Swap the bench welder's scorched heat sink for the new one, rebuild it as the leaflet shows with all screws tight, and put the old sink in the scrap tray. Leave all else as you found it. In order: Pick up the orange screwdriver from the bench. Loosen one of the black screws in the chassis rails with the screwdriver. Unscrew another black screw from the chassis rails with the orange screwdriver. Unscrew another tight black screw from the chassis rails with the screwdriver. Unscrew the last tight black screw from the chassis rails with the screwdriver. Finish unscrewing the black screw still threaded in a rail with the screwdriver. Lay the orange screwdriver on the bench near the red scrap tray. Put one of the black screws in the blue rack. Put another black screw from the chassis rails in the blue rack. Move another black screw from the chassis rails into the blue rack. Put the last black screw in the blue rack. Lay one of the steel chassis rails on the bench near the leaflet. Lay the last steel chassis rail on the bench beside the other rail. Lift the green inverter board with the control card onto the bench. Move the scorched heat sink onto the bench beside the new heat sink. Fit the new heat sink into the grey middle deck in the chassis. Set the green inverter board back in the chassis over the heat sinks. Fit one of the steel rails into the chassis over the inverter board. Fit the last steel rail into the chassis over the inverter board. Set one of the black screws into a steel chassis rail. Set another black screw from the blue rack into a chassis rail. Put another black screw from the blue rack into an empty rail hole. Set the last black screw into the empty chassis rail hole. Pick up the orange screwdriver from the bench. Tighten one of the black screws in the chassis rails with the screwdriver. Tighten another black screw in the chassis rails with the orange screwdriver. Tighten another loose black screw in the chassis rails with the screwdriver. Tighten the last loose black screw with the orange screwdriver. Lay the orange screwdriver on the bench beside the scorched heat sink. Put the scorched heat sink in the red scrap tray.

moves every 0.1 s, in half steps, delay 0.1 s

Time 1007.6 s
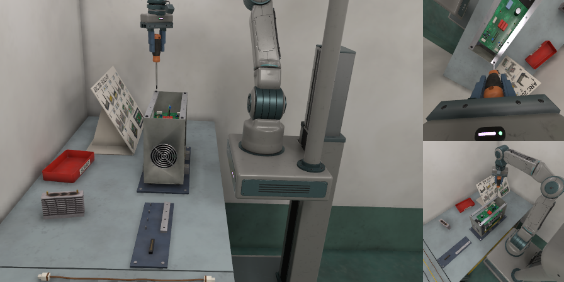C522 R453558609502600499446500416033e541507612

R500500500500480500500
hold
hold
hold
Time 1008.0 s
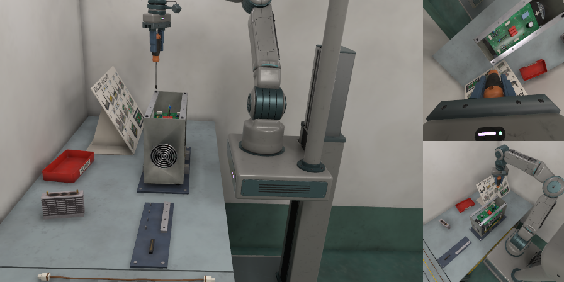C522 R453558609502600499454500411033e541508613

hold
hold
hold
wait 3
R498504499
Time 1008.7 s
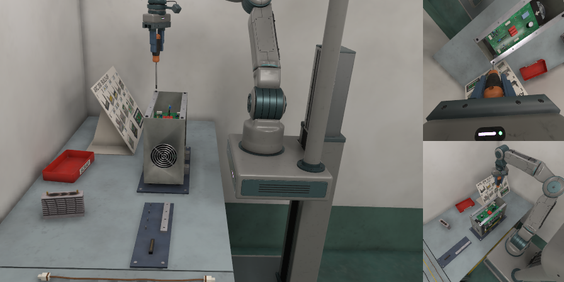C522 R453558609502600499454500411033e541508613

R497508500
R497508500
R500508500
R500506500
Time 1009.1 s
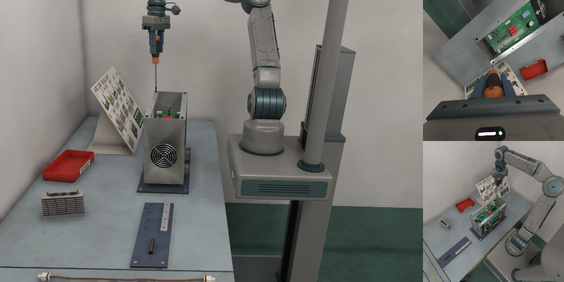C522 R453560609502600499454500411033e540508614

R500506500500502500500
R498504499500516500500
R498502499500530500500
R497502500500536500500
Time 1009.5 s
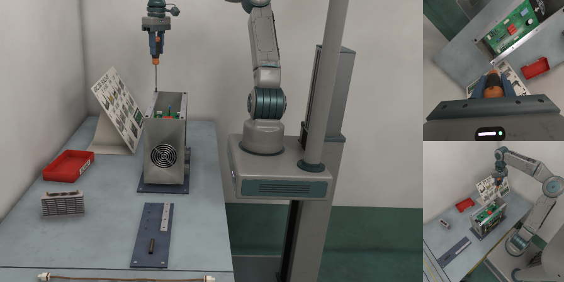C522 R453561609502600499441500419033e540507612

R497502500500542500500
R500502500500564500500
R500504500502588501500
R501504498502598501500
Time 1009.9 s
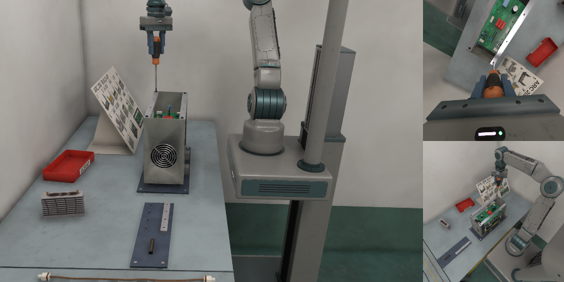C522 R453561609501600497412500452033e540503604

R500504500500600500500
R499504502501602498500
R499502502501602498500e490490466
R500504500501602498500
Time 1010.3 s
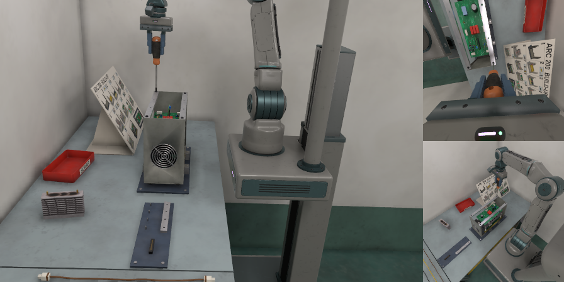C522 R453561609499600498403500525033e539500594

R500504503501602498500
R500502500501602498500
R500502503500602497500
R500502503498600499500
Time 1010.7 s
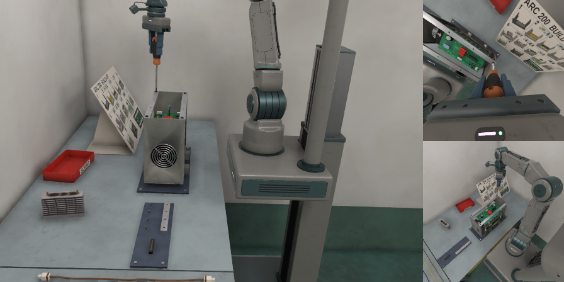C522 R452561609497600499447500585033e538498588

R500504503501600498500
R502504501501602498500e496498495
R502504501501602498500
R502504504498600499500
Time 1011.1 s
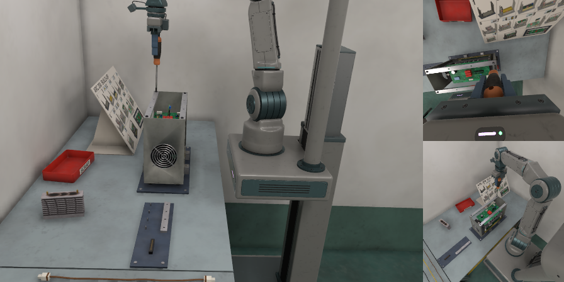C522 R452561609497600501529500596033e537498586

R503504502498600499500
R502504501500602497500
R503502500500602497500
R503502500500600497500
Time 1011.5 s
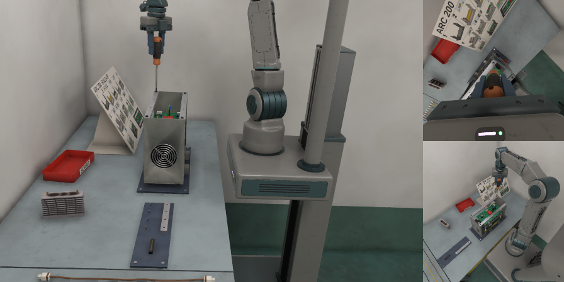C522 R452561609498600502582500557033e536498583

R503502500500600500500
R503502500500600500500
R503502500498600499500
R503502500498600499500e499502504
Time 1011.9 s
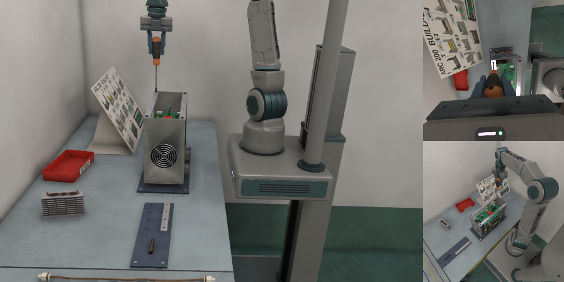C522 R452561610500600502597500476033e536497581

R501502498498594499500
R501502498498560499500
hold
R500502500500502500500
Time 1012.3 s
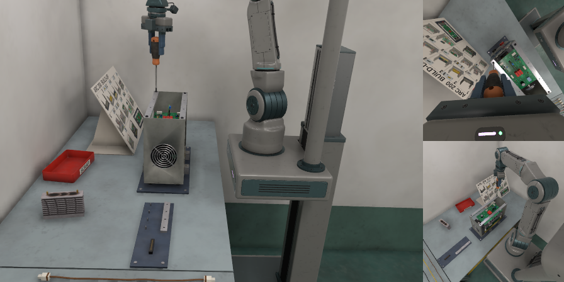C522 R453561609501600502582500443033e536498582

hold
hold
R500498500
R500496500
R500492500
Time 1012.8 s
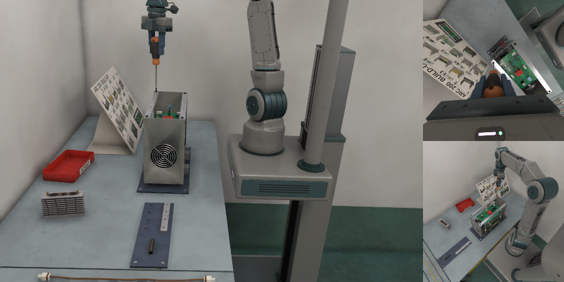C522 R453561610501600502582500443033e536498582

R498490499
R498490499
R500492497500494500500
R501494496500460500500
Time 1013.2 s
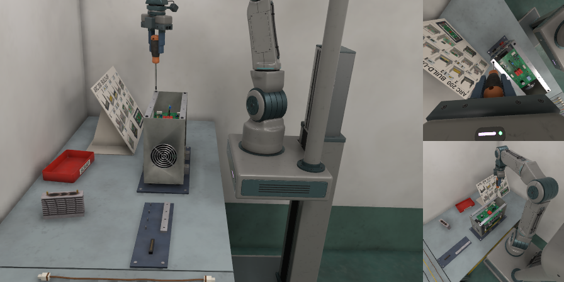C522 R452559609501600502583500444033e536498582

R500498497500422500500
R500500500500404500500
R502500501500402500500
R503498500500402500500
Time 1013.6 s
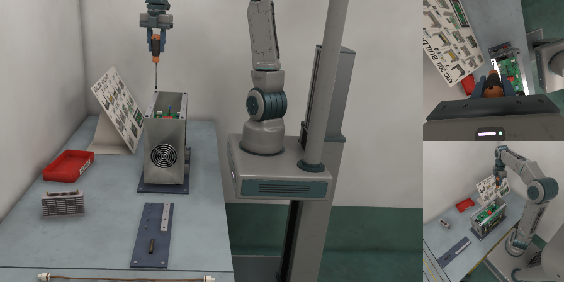C522 R453559609500600502600500498033e537497582

R503498500500402500500
R500498500500402500500e503500510
R500500500501402498500
R500500500501402498500
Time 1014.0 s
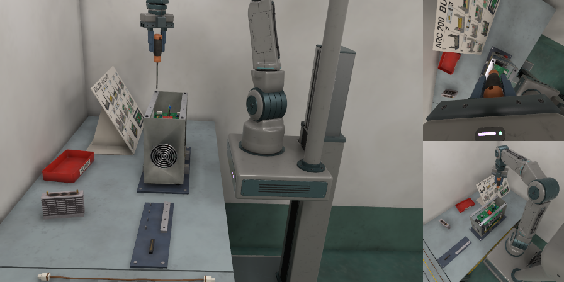C522 R453558609498600502575500566033e537497583

R498498499500402500500
R500498500500402500500
R502500501500402500500e506502512
R503500500500402500500
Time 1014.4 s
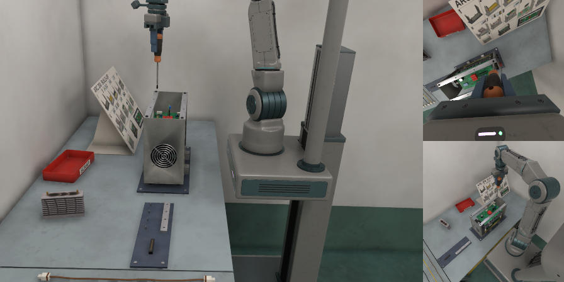C522 R453558609498600501511500599033e538498584

R502500501500402500500
R498500499500402500500
R497500498500400500500
R500500500500402500500e505504521
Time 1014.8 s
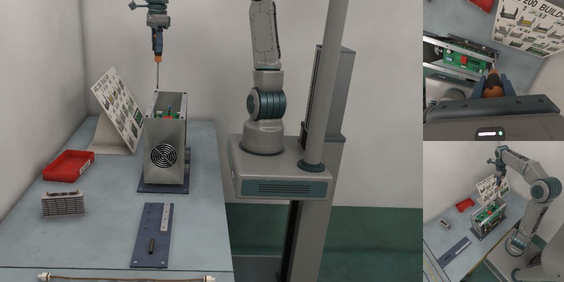C522 R453558609498600499441500581033e538498587

R502498501500402500500
R502500501500402500500
R498500499500402500500
R498500499500402500500e505508534
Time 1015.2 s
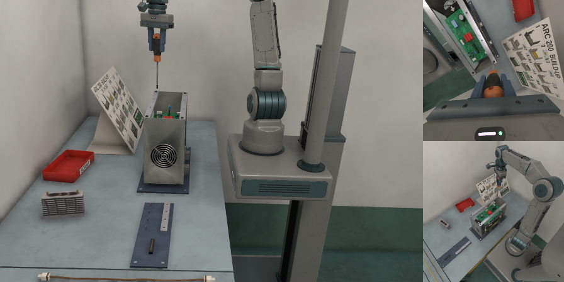C522 R453558609500600498402500519033e539499592

R500500500500402500500
R502500501500402500500
R501500498500402500500e506518549
R500500500500402500500
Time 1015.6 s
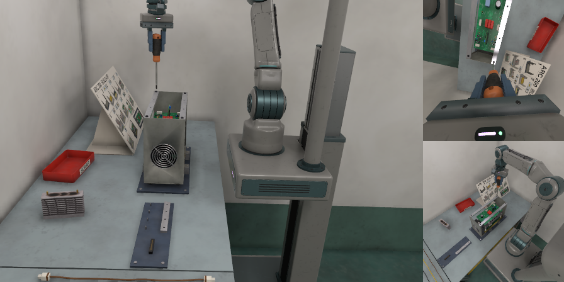C522 R453558609501600498420500440033e540502601

R500500503500408500500
R502500501500442500500
hold
hold
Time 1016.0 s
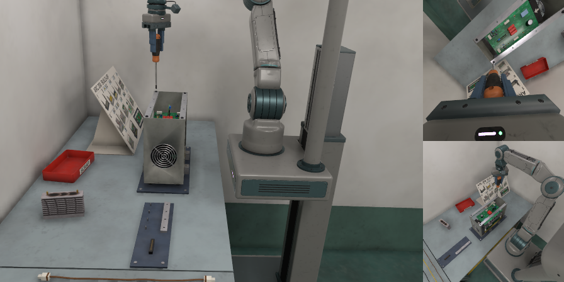C522 R453559609502600499454500411033e541505608

hold
hold
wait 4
R498504499
R496508499500498500500
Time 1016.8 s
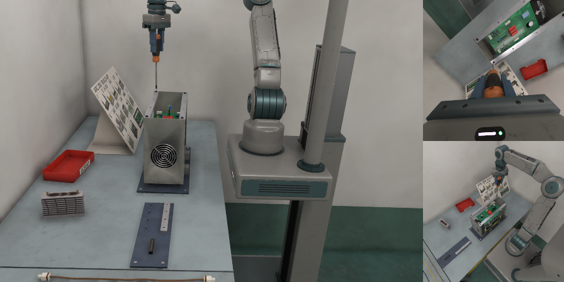C522 R453559609502600499453500412033e541505608

R496508499
R497506500
R502506501
R500506503500504500500
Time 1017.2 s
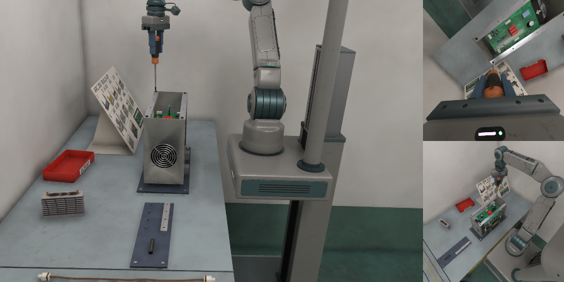C522 R452560609502600499454500411033e540505609

R500508503500516500500
R498508503500530500500
R499508502500536500500
R500508500501542498500
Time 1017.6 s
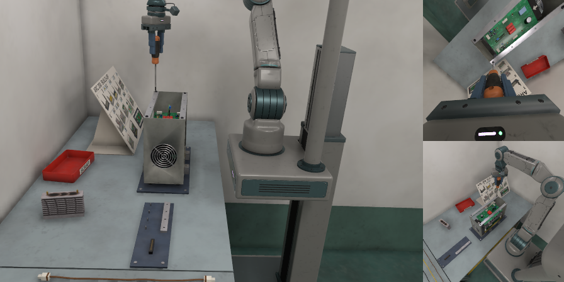C522 R452560609501600498441499419033e540504606

R500508500501564498500
R500508500500588500500
R501508498500600500500
R501508498501602498500
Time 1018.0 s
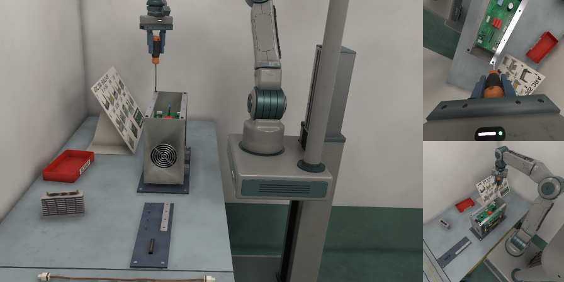C522 R452560610500600498408499460033e540500596

R500508500500602497500
R500508500498602499500
R500508500498602499500
R500510500500600497500e493498490
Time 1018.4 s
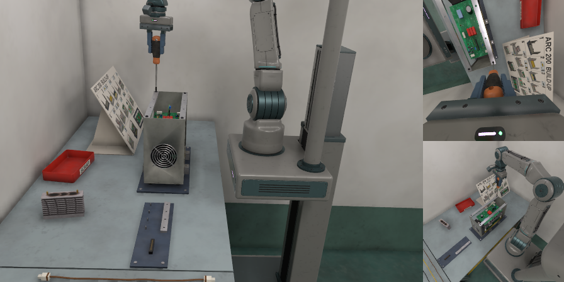C522 R453560609498600498406499534033e539498589

R500510500498600499500
R500508503498602499500
R499508502498602499500
R499508502498602499500
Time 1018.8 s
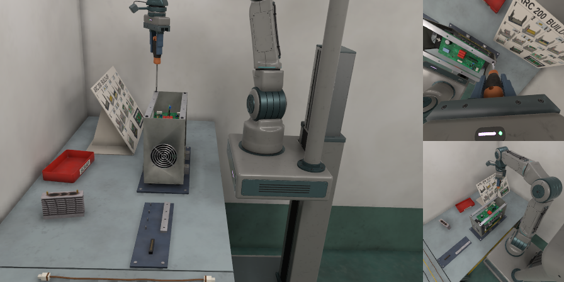C522 R453560609497600500455499589033e537498586

R500510503498602499500
R500510503498602499500
R499508502498602499500
R499508502500602500500e498500499
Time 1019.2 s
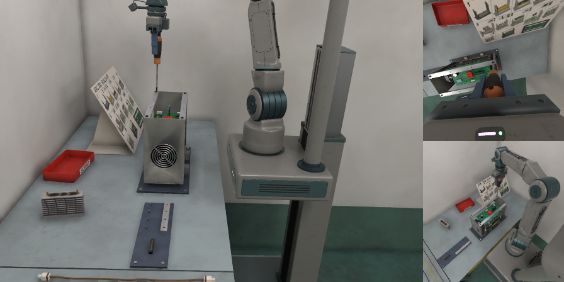C522 R453560609498600501538500593033e536498584

R500508500500602500500
R500508503499602502500
R500508503500602500500
R499508502500602500500
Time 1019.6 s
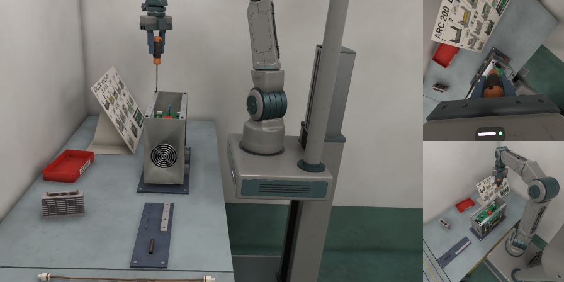C522 R453560609499600502587500550033e536498583

R502508501502602501500
R502510501502602501500
R502508501500602500500
R499508502501596498500
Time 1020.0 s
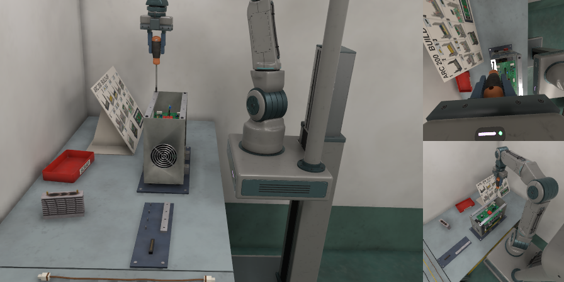C522 R453560609500600502597500476033e536497581

R499508502501560498500
hold
R500508503502504501500
hold
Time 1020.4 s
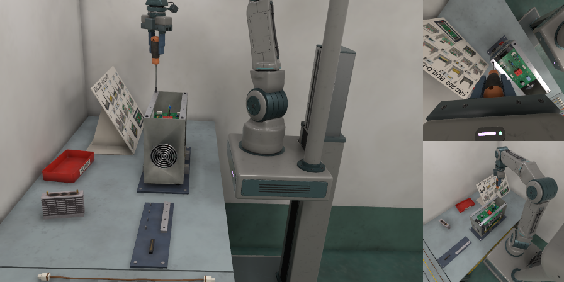C522 R452560609501600501583500444033e536497581

hold
R499504502
R499500502
R499498502
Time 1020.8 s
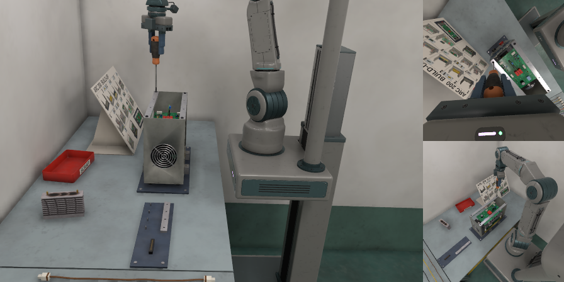C522 R452560609501600501582500443033e536497581

R501494498
R502490497
R502490494500494500500
R501494496500458500500
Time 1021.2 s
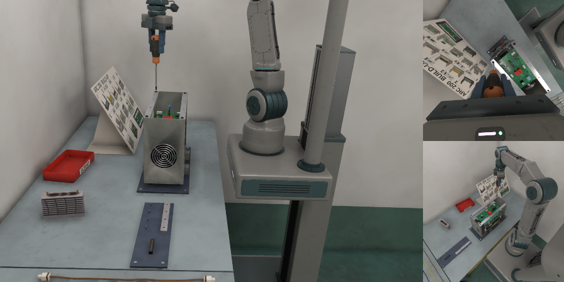C522 R453559609501600502583500445033e536497580

R501498498500422500500e503500510
R502500501500406500500
R502500504500402500500
R500500500500402500500
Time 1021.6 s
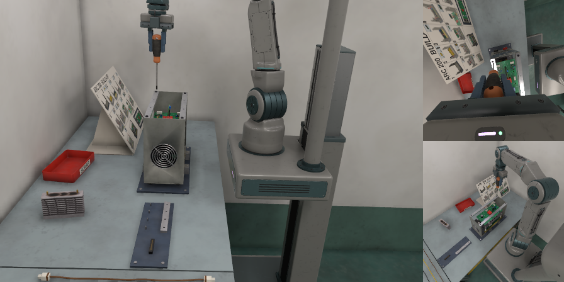C522 R453559609499600502600500507033e537497581

R500500500501402498500
R500500500501402498500
R500498500500402500500
R500498500500402500500
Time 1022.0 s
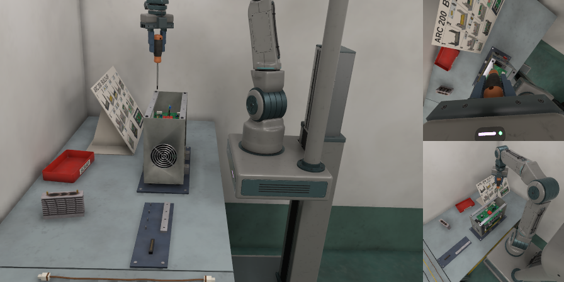C522 R453559609498600502569500572033e537497581

R500500500500402500500e503502512
R500500500500402500500
R500500503500402500500
R498500499500402500500
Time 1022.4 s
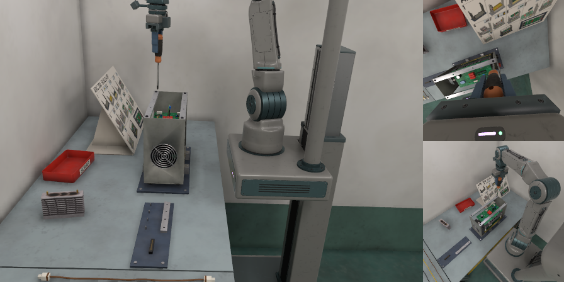C522 R454559609497600500502500600033e538497583

R498500499500402500500
R500500500500400500500
R500500500500400500500e503502517
R500500500500402500500
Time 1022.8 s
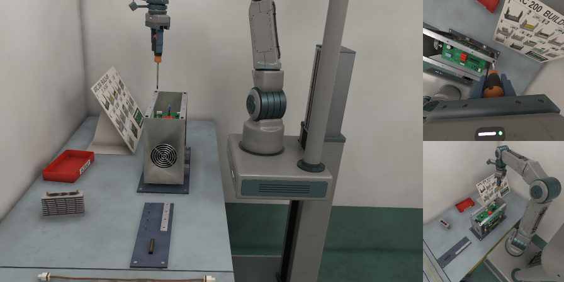C522 R453559609498600498433500574033e538498586

R500498503500402500500
R500498500500402500500
R500498500500402500500
R500500500500402500500e505506524
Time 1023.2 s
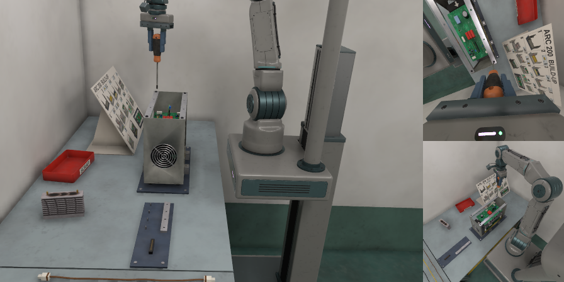C522 R453558610500600497400500510033e539498589

R501500498500402500500
R501498498502402501500
R500498500500402500500e508510536
R500500500500402500500
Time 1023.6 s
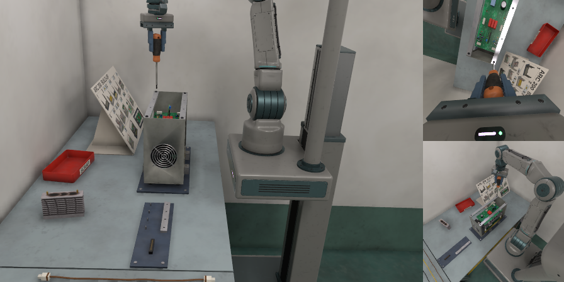C522 R453558609501600498420500440033e540500595

R500502503500408500500
R501500498500442500500
hold
hold
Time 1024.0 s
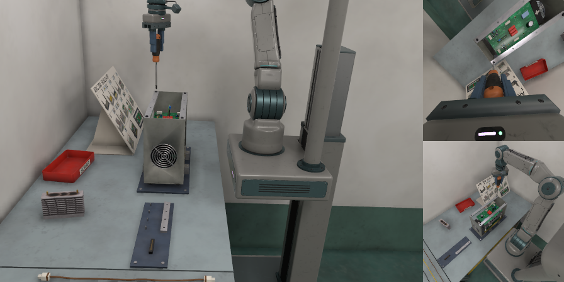C522 R453558609502600499454500411033e541502601

hold
hold
R500500500500500500500
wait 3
R500504500
R497508500
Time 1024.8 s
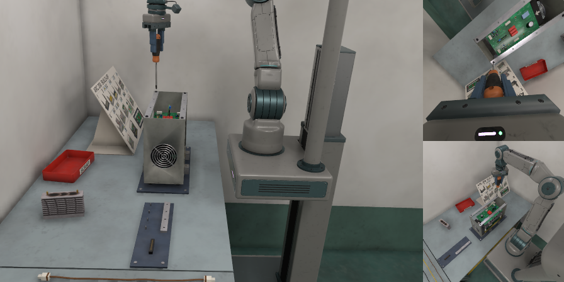C522 R453559609502600499454500411033e541502601

R497510500
R500508500
R502506501
R500506500500502500500
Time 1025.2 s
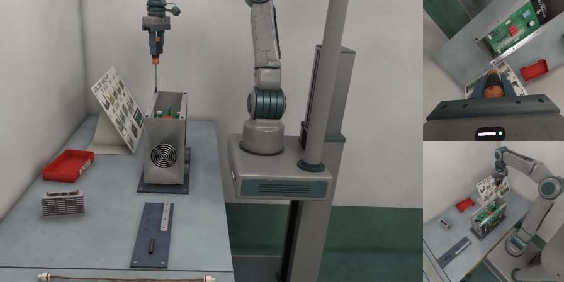C522 R453561609502600499454500411033e540502601

R499504502500516500500
R499504502500528500500
R497504500502536501500
R497502500502542501500
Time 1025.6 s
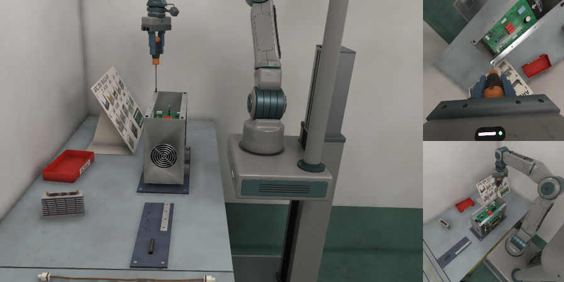C522 R453561609502600498435500424033e540501599

R497502500502564501500
R497502500502588501500
R498502499503598500500
R499502502503600500500
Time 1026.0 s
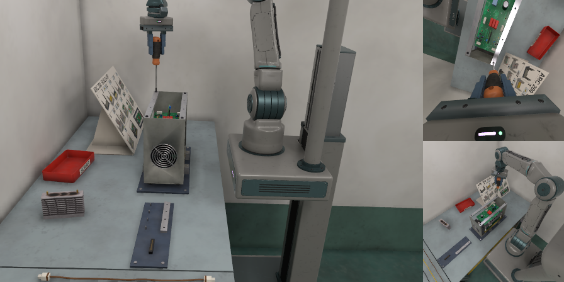C522 R453561609501600497405500469033e539499592

R499502502500600500500
R499502502500602500500e496496485
R500502500501602498500
R500500500501600498500
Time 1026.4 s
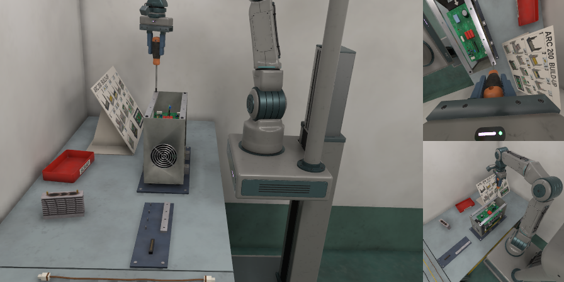C522 R453561609498600497414500552033e538498588

R502500501501600498500
R500502503501600498500
R500502503501600498500
R500502503501600498500
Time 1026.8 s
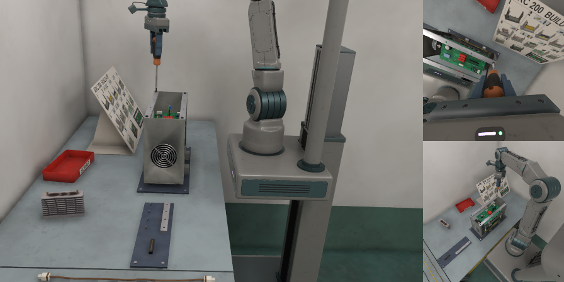C522 R452561609497600499464500593033e537498584

R503502502501600498500
R503502502500600497500
R502502501500602497500e498502503
R502502501500602497500
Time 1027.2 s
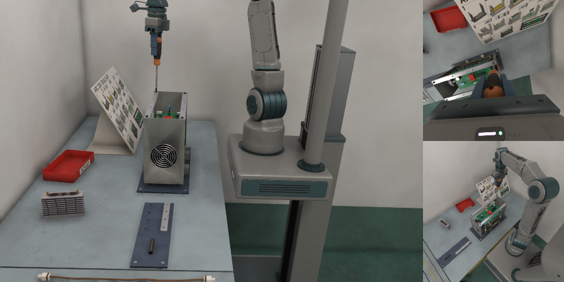C522 R452561609497600501539500592033e537498583

R502502501500600497500
R503502500500600497500
R503502500498600499500
R503502500498600499500
